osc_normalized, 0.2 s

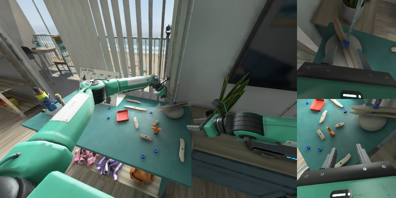R 540 -96 185, 40 61 -69, 84 -54 0, 52. L 789 41 132, 8 -71 -70, -99 -12 0, 52. Base. Head 17 36. Camera 166 24 598, 76 24 -61, 29 -96 -1

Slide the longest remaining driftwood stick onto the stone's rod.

[0.000, 0.000, 0.000, 0.000, 0.000, 0.000, 0.04, -0.050, 0.273, -0.025, -0.003, 0.002, 0.017, 0.06, 0.000, 0.000, 0.000, 0.000, 0.000]
